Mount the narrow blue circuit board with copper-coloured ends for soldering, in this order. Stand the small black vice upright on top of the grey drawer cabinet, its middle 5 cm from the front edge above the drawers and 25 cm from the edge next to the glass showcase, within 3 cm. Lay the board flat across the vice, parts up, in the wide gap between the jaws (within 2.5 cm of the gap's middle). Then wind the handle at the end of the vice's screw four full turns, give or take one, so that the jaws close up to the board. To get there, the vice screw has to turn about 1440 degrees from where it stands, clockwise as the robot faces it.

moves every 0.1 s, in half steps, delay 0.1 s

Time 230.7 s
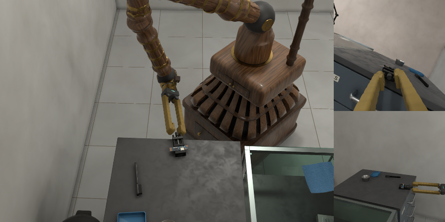C550 R499816487511500401415448491026

hold
R498498513500500500534
R496496528
R494488549
R492480565
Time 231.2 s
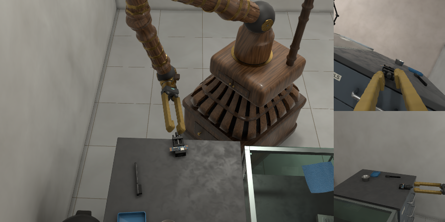C550 R499815493510500401415448491026

R492476565
R494474555
R497482535
R498490518
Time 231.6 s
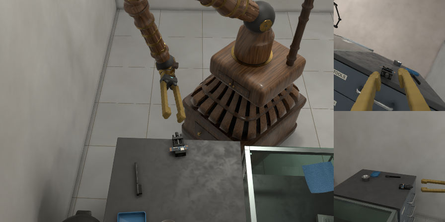C550 R497811505510500401415448491056

hold
R499498501
hold
hold
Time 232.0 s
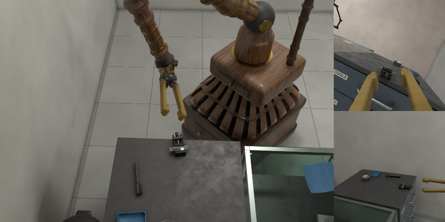C550 R497810505511500401415448491060

hold
hold
hold
hold
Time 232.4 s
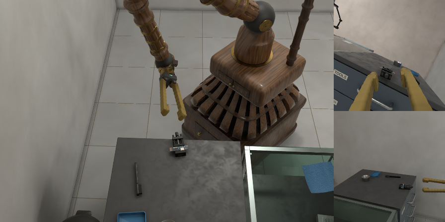C550 R497810505511500401415448491060

hold
hold
hold
hold
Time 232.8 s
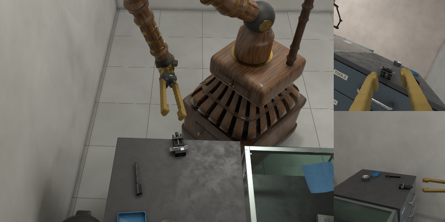C550 R497810505511500401415448491060

done
